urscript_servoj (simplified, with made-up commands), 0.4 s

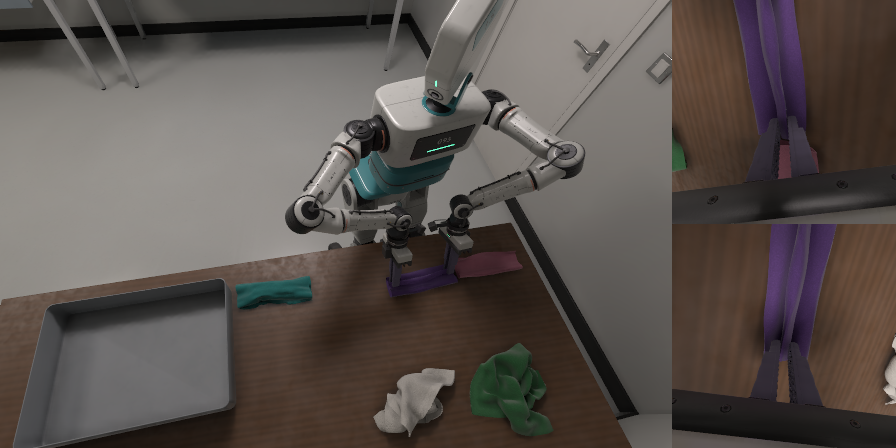R joints 91 53 -117 135 46 -74 10, 402 -212 826, 42 -5 -91, 90 -11 42, 12. L joints 103 6 -122 112 63 -63 20, 428 -7 826, 42 -5 -91, -90 11 -42, 12. Torso joints 341. Base. Camera 688 -613 1888, -46 24 -86, 37 93 6
right: servoj([1.5914, 0.9282, -2.0346, 2.3625, 0.7949, -1.3002, 0.1702])
right: rq_move(231)
left: servoj([1.7916, 0.1057, -2.1258, 1.9595, 1.0992, -1.0958, 0.3416])
left: rq_move(231)
set_torso([0.341])
set_base([0.000, 0.000, 0.0000])

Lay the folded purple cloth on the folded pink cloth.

right: servoj([1.6107, 0.9354, -2.0155, 2.3455, 0.9196, -1.2841, 0.1112])
left: servoj([1.7911, 0.1204, -2.1021, 1.9362, 1.2130, -1.0808, 0.2514])
left: rq_move(225)
set_base([0.000, 0.000, 0.0001])
